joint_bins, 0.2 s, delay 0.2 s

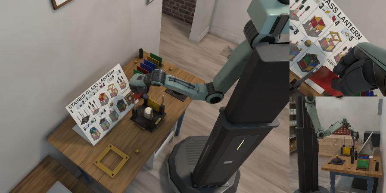R joints -90 11 111 -29 -90 27, 171 527 192, 15 -3 -99, 61 79 7, 0, tips 19 49 148, 30 66 150, 7 66 149, -13 52 68. Torso joints 747. Base. Camera -712 537 1285, 61 -4 -79, -5 -100 1

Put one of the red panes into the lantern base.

128 128 128 128 128 128 0 128 128 128 128 128 128 128 128 128 128 128 128 128 128 128 128
